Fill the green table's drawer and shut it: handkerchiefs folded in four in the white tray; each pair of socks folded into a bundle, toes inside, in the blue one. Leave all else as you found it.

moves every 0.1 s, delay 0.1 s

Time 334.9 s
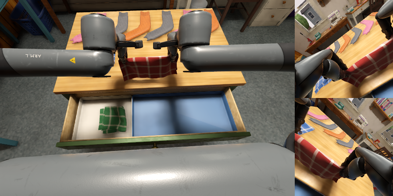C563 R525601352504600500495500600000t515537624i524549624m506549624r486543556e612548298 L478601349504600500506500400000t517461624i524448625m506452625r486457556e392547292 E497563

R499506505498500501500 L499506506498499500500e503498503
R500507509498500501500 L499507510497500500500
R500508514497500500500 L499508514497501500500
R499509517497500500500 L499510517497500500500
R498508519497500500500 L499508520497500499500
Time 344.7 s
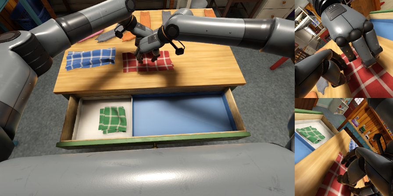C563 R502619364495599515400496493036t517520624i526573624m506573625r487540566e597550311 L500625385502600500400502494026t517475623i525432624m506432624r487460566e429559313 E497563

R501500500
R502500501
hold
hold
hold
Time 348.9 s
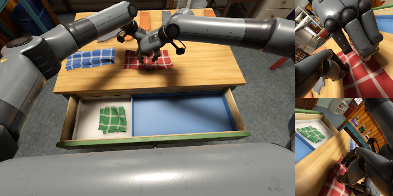C563 R502619365495599515400496494036t517520624i526573624m506573625r487540566e598550311 L501631387503600500400503494000t516458623i524450625m506456622r487459559e432562313 E497563

L500500499r500499499
L500496499r500499499
L500492500500500501500r500499499
L500489500
L500488499
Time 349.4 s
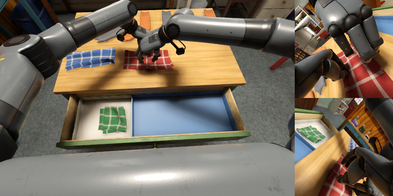C563 R502619365495599515400496494036t517520624i526573624m506573625r487540566e598550310 L501629386502600500400502494000t516458623i524450625m506457622r486458557e432562313 E497563

L500487499
L500486500500500501500
L500486500t500501501i500501500m500494503
L500487500t500501500i500499500m500492502r500501504e498490502
L500489500i500499500r500502506
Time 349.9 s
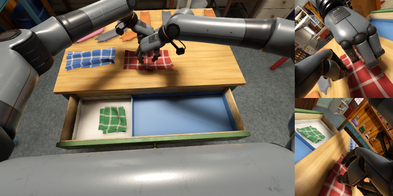C563 R502619365495599515400496494036t517520624i526573624m506573625r487540566e598550310 L501622386501600500400501494000t517459624i524450625m506455623r486457556e430558314 E497563

L500490500500500501500t500499500r500502507
L500492499t501494498i500500499m500499500r500501505
Lt501495499i500499500
L500498500t501496499i500498500
Li500498500r500500501
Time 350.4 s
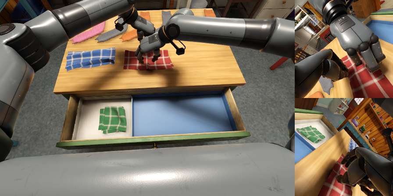C563 R502619365495599515400496494036t517520624i526573624m506573625r487540566e598550310 L501618386500600500400500494000t515461624i524451624m506450624r487460565e429555314 E497563

hold
Lt501497499
Li500498500
hold
Lt501496499
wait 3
Li500497500
Lt501497499i500497500
Li500497500
hold
Lt501496499i500498500
hold
Lr500500499
Li500497500
Lt501497499i500497500
Li500497500
Li500497500
Lt501496499i500498500
hold
hold
Li500497500
Li500497500
Li500497500
Li500497500
Lt501497499i500497500
L500501500t500502500i501493501m500496501
L500502501t500512500i502481502m500486501r500500501
L500503501t500520500i502476501m500481501r500500502
L501504501500500499500i502480500m500481500
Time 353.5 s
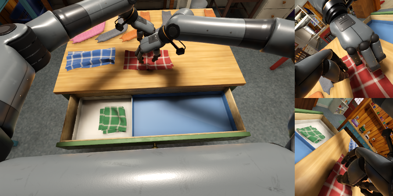C563 R502619365495599515400496494036t517520624i526573624m506573625r487540566e598550310 L501619387500600500400500494017t515470624i525436627m506438625r487460565e429556314 E497563

L501505502t501511500i501488499
L501505502i500496499r500500501
L501505501
L500505502500500499500
L500505502t500499500
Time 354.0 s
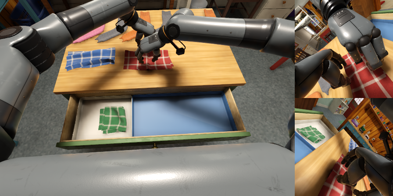C563 R502619365495599515400496494036t517520624i526573624m506573625r487540566e598550310 L501622388501600500400501494039t516481624i526425625m506426625r487460567e431558314 E497563

L501504502t501499500i500501500
L501504502
L501504501500500499500
L500503501
L500502501
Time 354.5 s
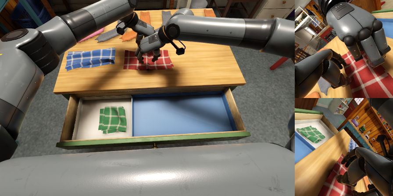C563 R502619365495599515400496494036t517520624i526573624m506573625r487540566e598550310 L501624389503600500400503494038t517480624i526426625m506426625r487460567e433559314 E497563

hold
L500501500
hold
hold
L500503500
L500506500
